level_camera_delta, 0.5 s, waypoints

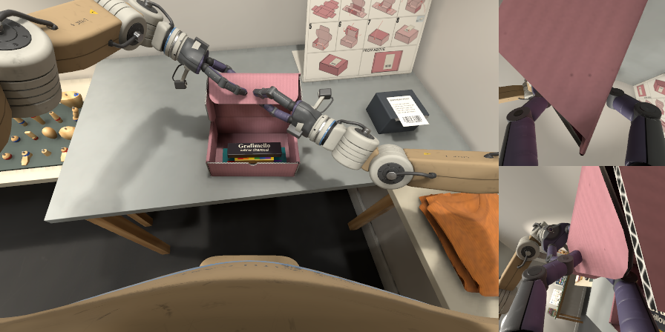R 23 365 396, -79 -1 61, 17 96 23, 0, tips 0 -6 145, 0 7 146. L -19 365 427, 85 49 -22, 1 40 91, 41, tips 0 29 146, 0 -29 147. Base. Head 0 60. Camera 565, 0 87 50, 100 0 0

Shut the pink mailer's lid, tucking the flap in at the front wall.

R501507490507501499500t500499500i500501500 L500504491508500500497t500499500i500503500 B500500500 E500499
